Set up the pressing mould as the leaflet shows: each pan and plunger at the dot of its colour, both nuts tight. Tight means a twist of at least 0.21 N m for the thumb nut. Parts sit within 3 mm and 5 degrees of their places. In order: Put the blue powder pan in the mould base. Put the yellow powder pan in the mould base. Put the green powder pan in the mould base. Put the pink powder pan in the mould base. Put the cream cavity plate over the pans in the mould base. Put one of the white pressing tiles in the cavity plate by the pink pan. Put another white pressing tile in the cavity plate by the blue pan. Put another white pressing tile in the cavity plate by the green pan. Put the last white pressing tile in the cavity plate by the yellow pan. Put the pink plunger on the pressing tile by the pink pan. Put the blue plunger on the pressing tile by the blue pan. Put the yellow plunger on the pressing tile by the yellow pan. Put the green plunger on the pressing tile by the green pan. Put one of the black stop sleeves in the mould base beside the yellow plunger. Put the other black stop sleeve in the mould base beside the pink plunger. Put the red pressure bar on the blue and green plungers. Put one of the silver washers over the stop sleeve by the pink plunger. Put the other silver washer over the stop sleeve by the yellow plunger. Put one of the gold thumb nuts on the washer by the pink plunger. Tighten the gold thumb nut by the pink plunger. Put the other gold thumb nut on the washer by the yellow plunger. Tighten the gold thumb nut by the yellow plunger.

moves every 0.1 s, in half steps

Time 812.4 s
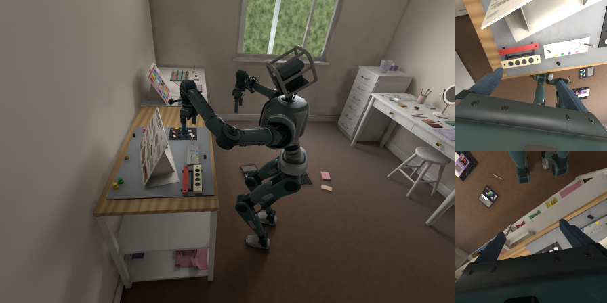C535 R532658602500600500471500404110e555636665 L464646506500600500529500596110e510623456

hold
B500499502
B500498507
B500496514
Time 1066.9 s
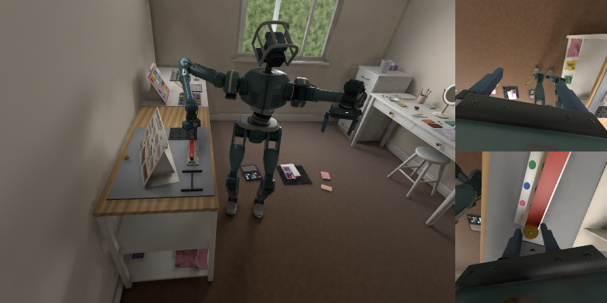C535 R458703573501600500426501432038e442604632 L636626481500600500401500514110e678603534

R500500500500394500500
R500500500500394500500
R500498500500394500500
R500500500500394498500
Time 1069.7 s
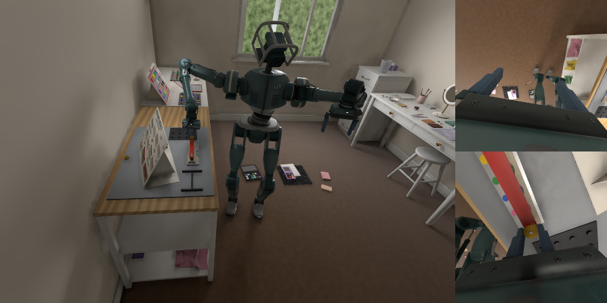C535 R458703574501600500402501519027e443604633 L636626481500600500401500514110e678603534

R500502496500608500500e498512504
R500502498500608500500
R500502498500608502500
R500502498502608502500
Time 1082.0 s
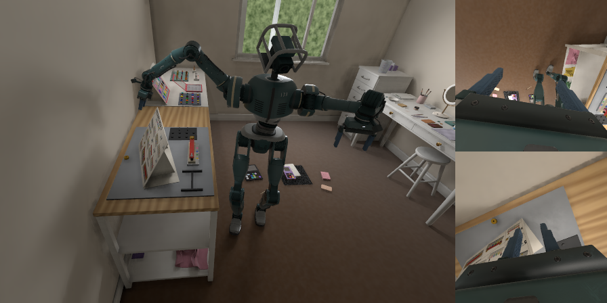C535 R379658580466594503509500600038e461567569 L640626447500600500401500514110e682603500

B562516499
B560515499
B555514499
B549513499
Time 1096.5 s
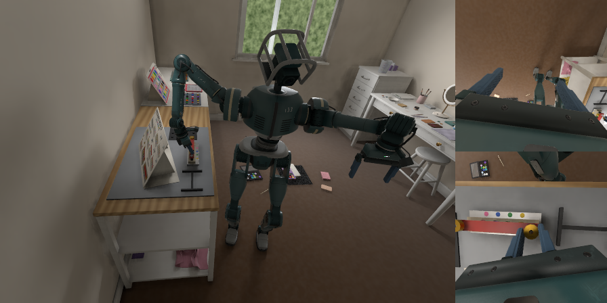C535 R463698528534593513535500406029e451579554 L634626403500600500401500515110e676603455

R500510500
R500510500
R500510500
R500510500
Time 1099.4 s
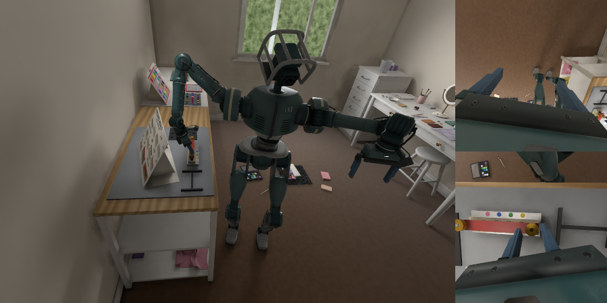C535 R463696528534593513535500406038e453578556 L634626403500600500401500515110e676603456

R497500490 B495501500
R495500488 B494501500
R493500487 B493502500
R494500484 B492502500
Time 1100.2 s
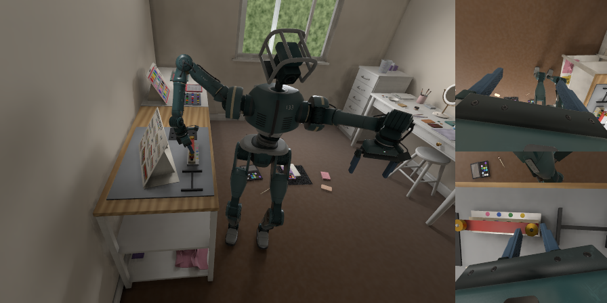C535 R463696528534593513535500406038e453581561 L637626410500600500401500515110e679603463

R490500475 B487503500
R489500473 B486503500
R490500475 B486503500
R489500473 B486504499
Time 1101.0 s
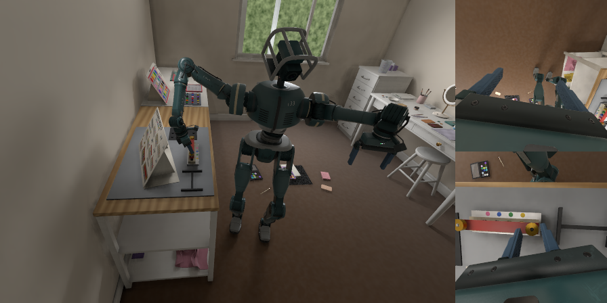C535 R463696528534593513535500406038e453588569 L642626422500600500401500515110e684603475

R487502469 B484504500
R489500469 B484504500
R487500469 B484504500
R487500471 B484504500
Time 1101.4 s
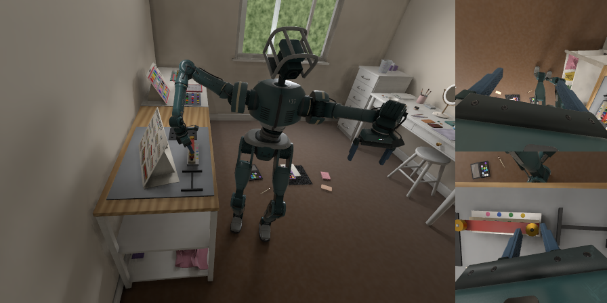C535 R463696528534593513535500406038e453592574 L644626429500600500401500515110e687603482

R487500473 B485504500
R489500471 B486504500
R491500473 B486503500
R489500473 B486503500
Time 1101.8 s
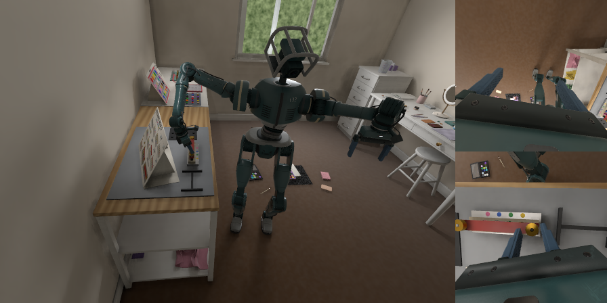C535 R463696528534593513535500406038e454596578 L647626434500600500401500515110e689603488

R490500477 B487503500
R490500477 B488503500
R492500479 B489503500
R492500481 B490503500
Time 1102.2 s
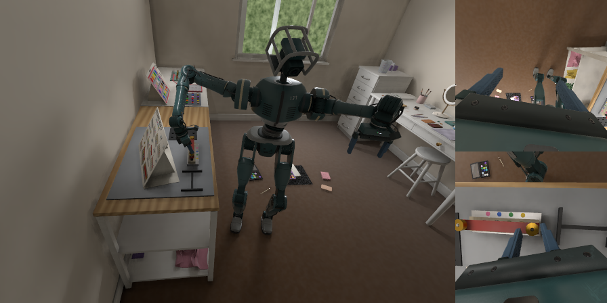C535 R463696528534593513535500406038e454601582 L649626440500600500401500515110e692603493

R492502483 B491503499
R494500482 B492502499
R495500486 B493501500
R495500490 B494501501
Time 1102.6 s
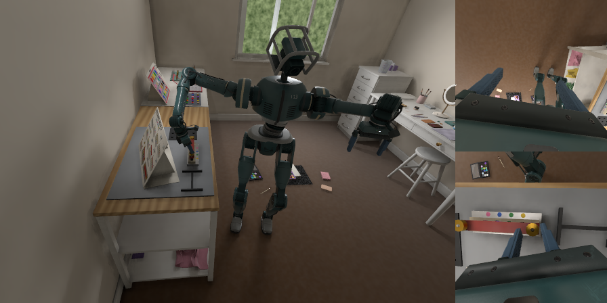C535 R463696528534593513535500406038e455604584 L650626444500600500401500515110e693603496

R497500492 B495501500
R497500492 B496501500
hold
hold
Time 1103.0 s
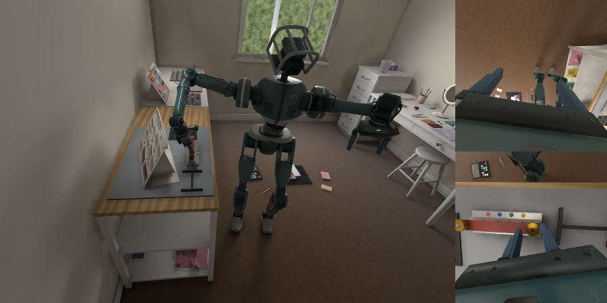C535 R463696528534593513535500406038e455605585 L651626445500600500401500515110e694603498

R500500498
hold
hold
hold
hold
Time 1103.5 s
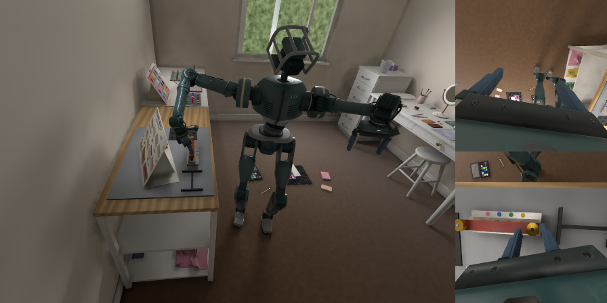C535 R463696528534593513535500406038e455606585 L651626445500600500401500515110e694603498

R500504500497500506500
R500510500495500515500
R498514500492500523500
R498516498489500529500
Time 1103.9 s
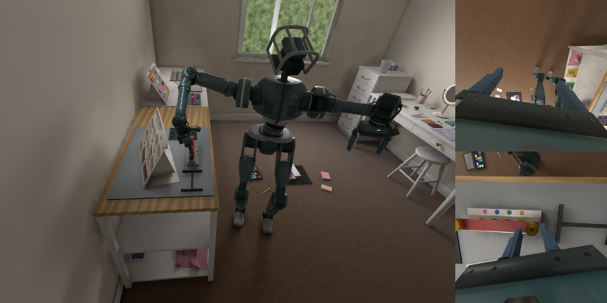C535 R463697528527596510535500406038e455603585 L651626445500600500401500515110e694603498

R498516498487500531500
R500516498489500529500
R500512498492500521500
R500508498493508515462
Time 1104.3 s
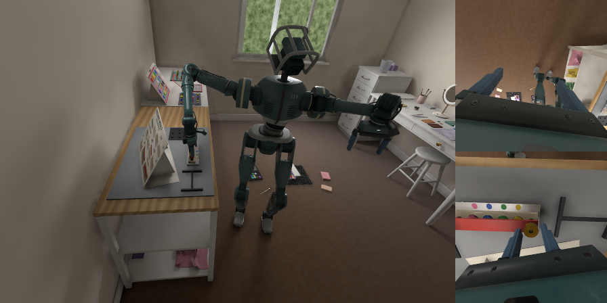C535 R463701528504600501535500406038e456599585 L651626445500600500401500515110e694603498

R500504500497546508500
R500500500498586502500
R502500498500606500500
R502500498500610500500
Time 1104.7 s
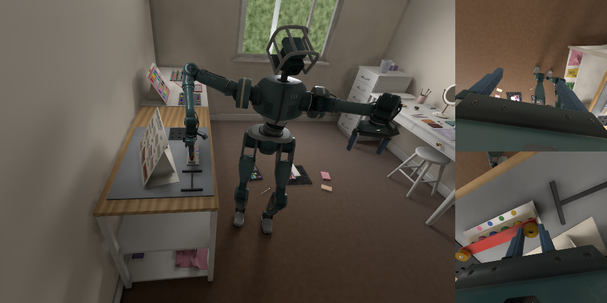C535 R462702528500600500481500402029e457598585 L651626445500600500401500515110e694603498

R502500498498610498500
R502500498498610498500
R502500498498610500500
R500500500500486500500
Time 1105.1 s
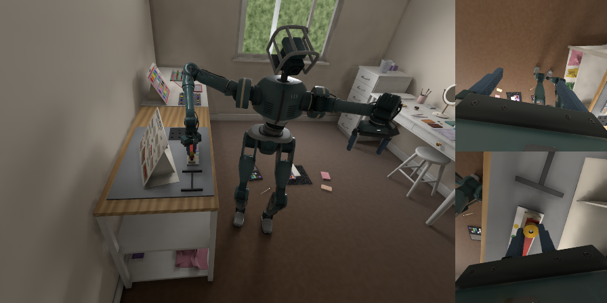C535 R463702528501600500414501449029e457598585 L651626445500600500401500515110e694603498

hold
hold
hold
hold
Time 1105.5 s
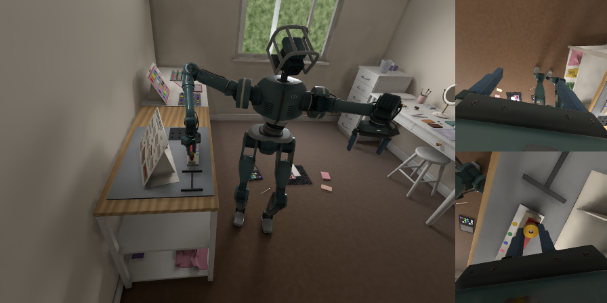C535 R463702528501600500431501427029e457598585 L651626445500600500401500515110e694603498

R500500500500522500500
R500500500500538500500
R500500500500528500500
hold
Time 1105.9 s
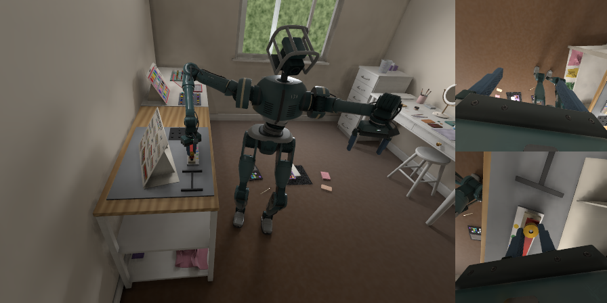C535 R463702528501600500419501441029e457598585 L651626445500600500401500515110e694603498

hold
R500500500500522500500
R500500500500540500500
R500500500500528500500
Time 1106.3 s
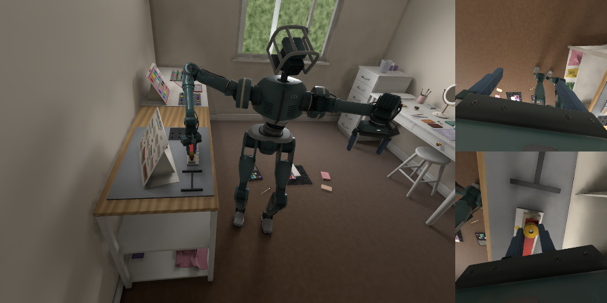C535 R463702528501600500411501455029e457598585 L651626445500600500401500515110e694603498

hold
hold
R500500498500522500500
R500500498500540500500
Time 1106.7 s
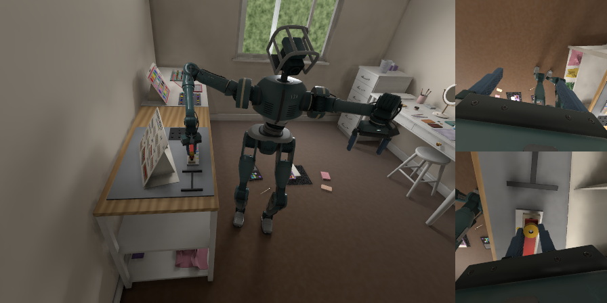C535 R463702528501600500407501464029e457598585 L651626445500600500401500515110e694603498

R500500498500528500500
hold
hold
R500500500500522500500
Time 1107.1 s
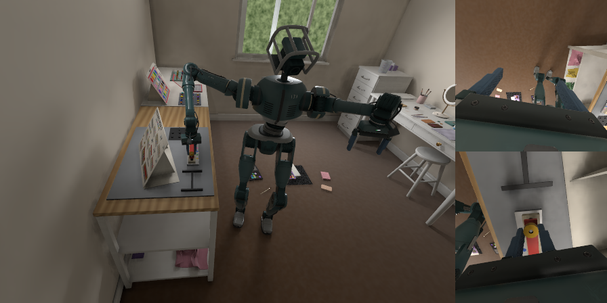C535 R463702528501600500403501476029e457598585 L651626445500600500401500515110e694603498

R500500498500540500500
R500500498500528500500
hold
hold
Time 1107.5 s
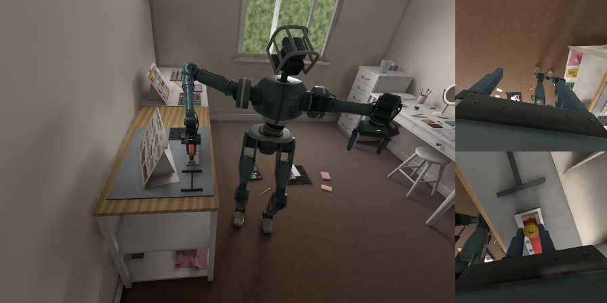C535 R463702528501600500400501496029e457598585 L651626445500600500401500515110e694603498

R498500498500520502500
R498500498500538502500
R498500498500528500500
hold
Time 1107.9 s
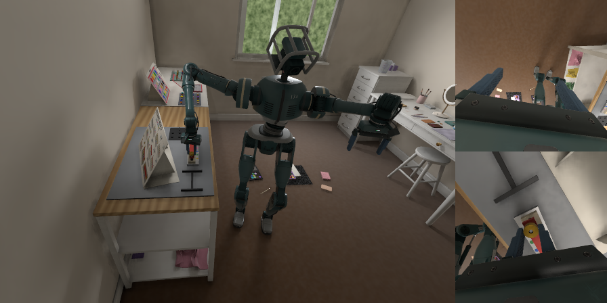C535 R463702528501600501401501514029e457598585 L651626445500600500401500515110e694603498

hold
R498500498498520502500
R498500498498538502500
R498500498500528500500
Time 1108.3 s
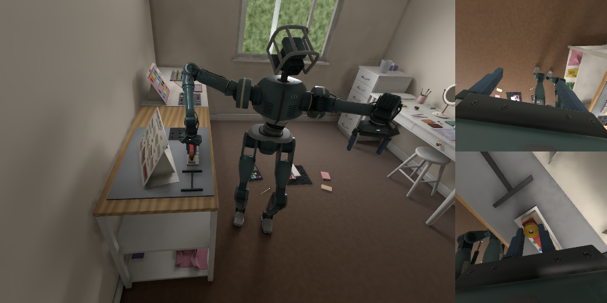C535 R463702528501600500404501529029e457598585 L651626445500600500401500515110e694603498

hold
hold
R498500498500520502500
R498500498500538502500
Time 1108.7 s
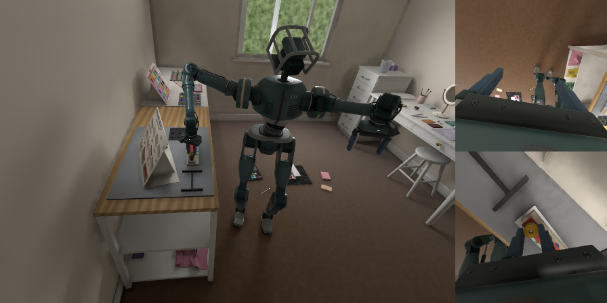C535 R463702528501600501408501539029e457598585 L651626445500600500401500515110e694603498

R498500498500528502500
hold
hold
R498500500500522502500
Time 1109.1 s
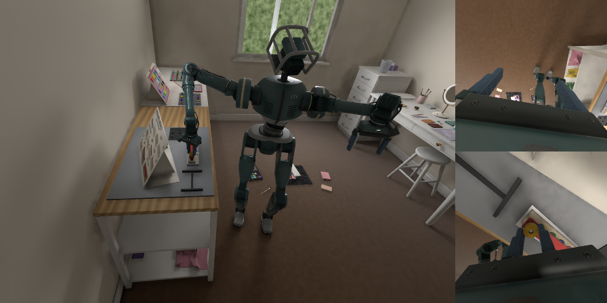C535 R463702528501600500414501551029e457598585 L651626445500600500401500515110e694603498

R498500500500538502500
R498500500500526502500
hold
R498500498500502502500
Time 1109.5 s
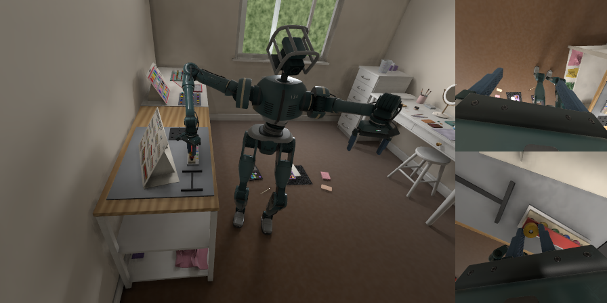C535 R463702528501600500425501566029e457598585 L651626445500600500401500515110e694603498

hold
hold
R498500500500520502500
R498500500500538502500
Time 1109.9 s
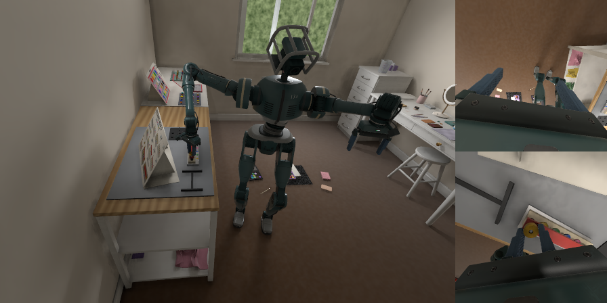C535 R463702528501600500429501571029e457598585 L651626445500600500401500515110e694603498

R498500500500528502500
hold
hold
R498500500500522502500
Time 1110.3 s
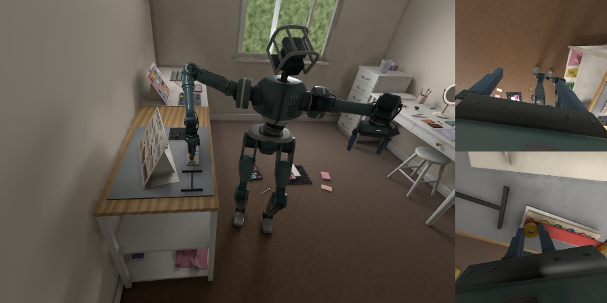C535 R463702528501600500439501579029e457598585 L651626445500600500401500515110e694603498

R498500500500540502500
R498500500500528500500
hold
hold
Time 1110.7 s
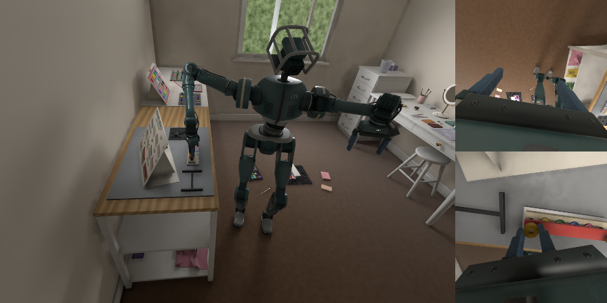C535 R463702528501600500455501589029e457598585 L651626445500600500401500515110e694603498

R496500500500544502500
R496500500500588502500
R496500500500602502500
R496500500502602502500
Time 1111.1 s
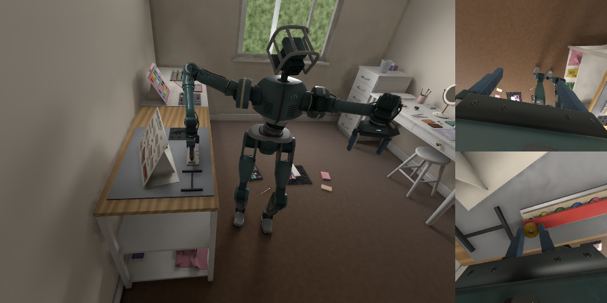C535 R463702528501600500506500600029e457598585 L651626445500600500401500515110e694603498

R496500500502602502500
R496500502500604502500
R496500502500602502500
R496500502502596500500
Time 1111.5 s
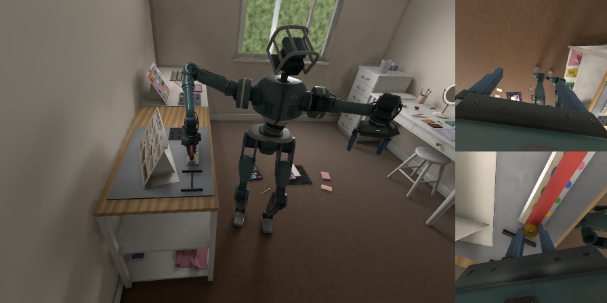C535 R463702527501600500567500574029e457598585 L651626445500600500401500515110e694603498

R498500502500560500500
hold
hold
hold
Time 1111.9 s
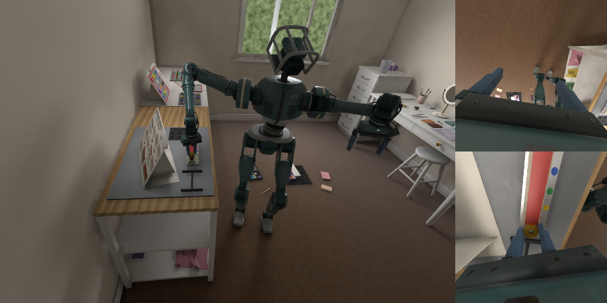C535 R463702527501600500589499546029e457598585 L651626445500600500401500515110e694603498

R498500502502456500515
R498500502502410500509
R498500502500394500500
R500500502500394500500
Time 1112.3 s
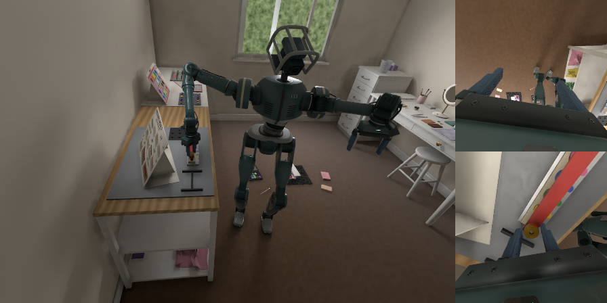C535 R462702528501600500553499585038e457598585 L651626445500600500401500515110e694603498

R502500502500394500500
R500500500500394500500
R500500500500396500500
R500500500500394500500
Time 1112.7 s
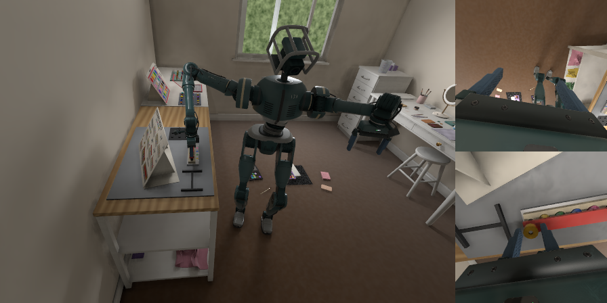C535 R463702528501600500475500597038e457598585 L651626445500600500401500515110e694603498

R500500500500392500500
R500500500500394500500
R500500500500394498500e499508506
R500500500500394498500
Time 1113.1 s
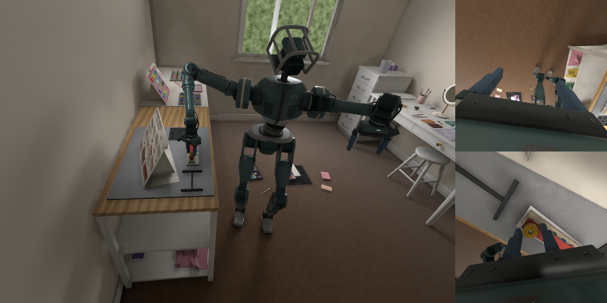C535 R463702528501600500412501548038e457598585 L651626445500600500401500515110e694603498

R500500498500396500500
R500500500500394500500
R500500500500394500500
R500500500500394500500
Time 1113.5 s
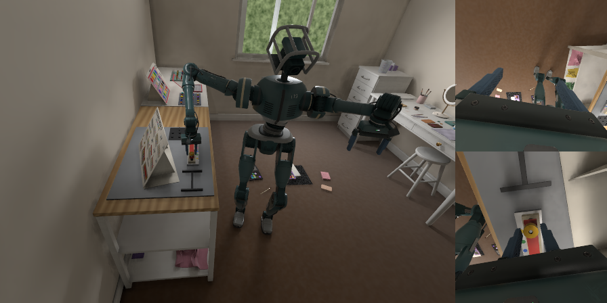C535 R463702528501600500405501470038e457598585 L651626445500600500401500515110e694603498

R500500500500394500500
R500500500500394500500
R500500500500394500500
R500500500500394500500
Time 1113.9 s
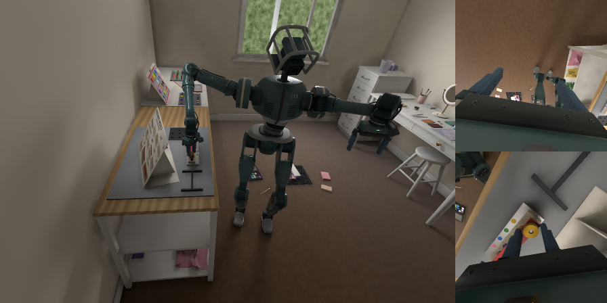C535 R463702528501600500457500410038e457598585 L651626445500600500401500515110e694603498

R500500500502394500500
R500500500502394500500
R500500500500394498500
R500500500500394498500
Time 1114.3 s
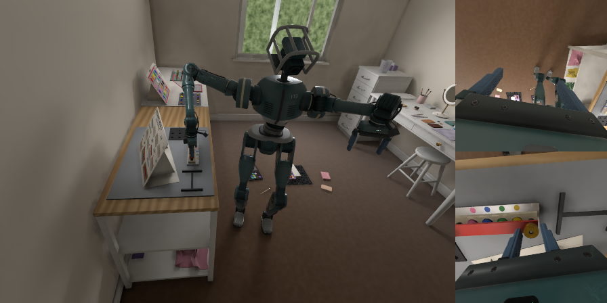C535 R463702528501600500536500407038e457598585 L651626445500600500401500515110e694603498

R500500500500396500500
R500500500500394500500
R500500500500394500500
R500500500500408500462
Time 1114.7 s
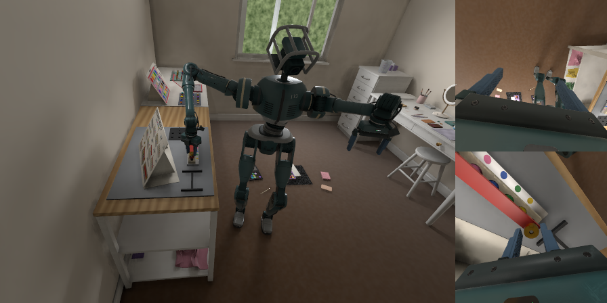C535 R463702528501600500588500453038e457598585 L651626445500600500401500515110e694603498

R500500500500484500500
R500500500500564500500
R498500500500600500500
R498500500500608500500
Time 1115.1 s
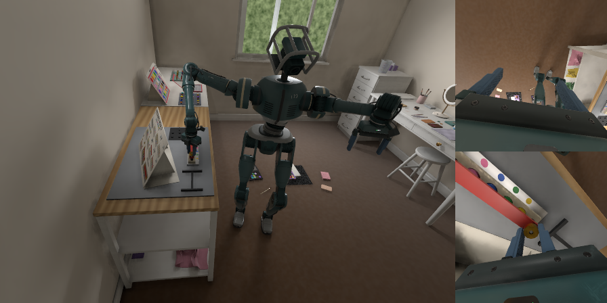C535 R463702528501600500579499439029e457598585 L651626445500600500401500515110e694603498

R498500500500608500500
R498500500500606502500
R498500500500606502500
R498500500500608500500
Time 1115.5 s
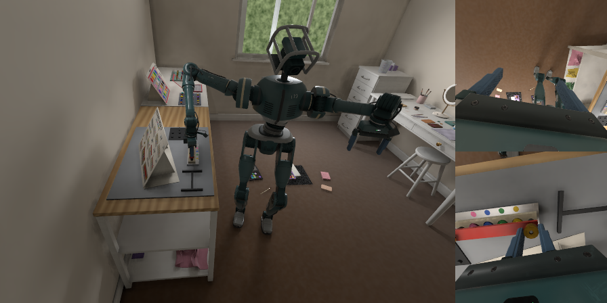C535 R463702528501600500510500401029e457598585 L651626445500600500401500515110e694603498

R498500500500608500500
R498500500500606502500
R498500502500604502500
R498500502500606502500
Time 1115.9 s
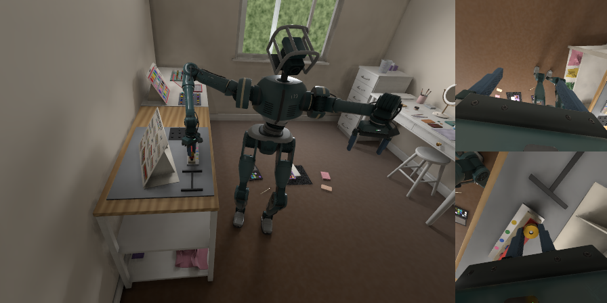C535 R463702528501600500435500424029e457598585 L651626445500600500401500515110e694603498

R498500502500608502500
R498500502500606502500
R498500502500604502500
R498500502500606502500
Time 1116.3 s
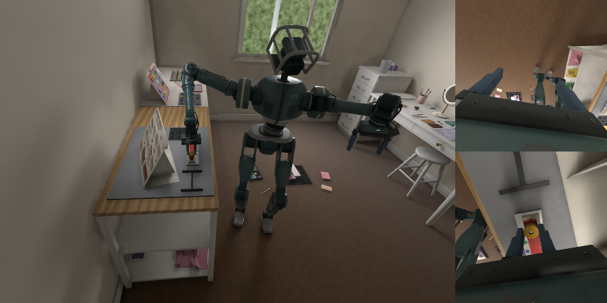C535 R463702528501600500401501486029e457598585 L651626445500600500401500515110e694603498

R498500502500606502500
R498500502500606502500
R498500502502606502500
R500500502502606502500e498506504
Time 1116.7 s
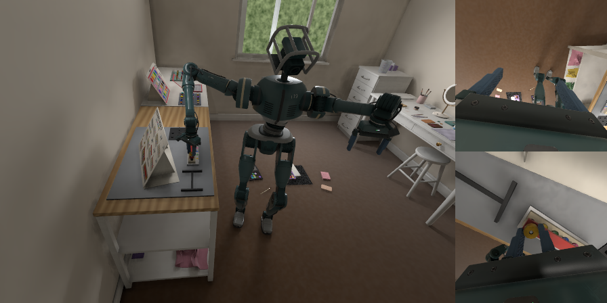C535 R463702528501600500428501570029e457598585 L651626445500600500401500515110e694603498

R500500502500606502500
R500500502500606500500
R500500502502606500500
R500500502502606500500
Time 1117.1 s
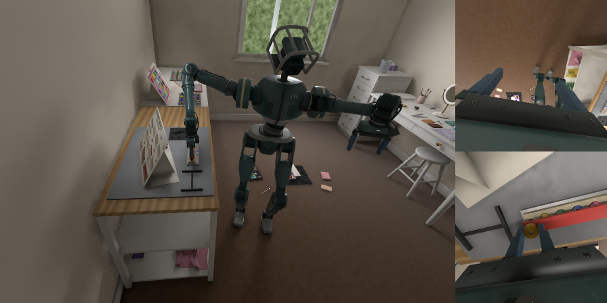C535 R463702528501600500501500600029e457598585 L651626445500600500401500515110e694603498

R500500502500606500500
R500500500502606500500
R500500500502606500500
R500500500500600500500
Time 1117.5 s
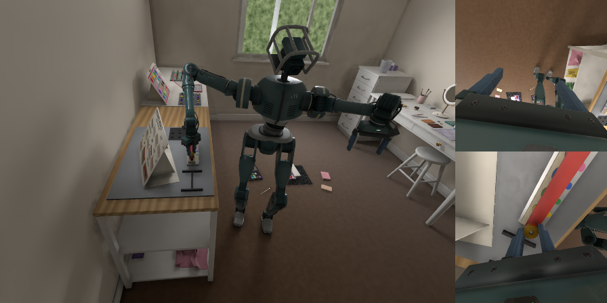C535 R463702528501600500574499568029e457598585 L651626445500600500401500515110e694603498

R500500500500562500500
hold
hold
hold
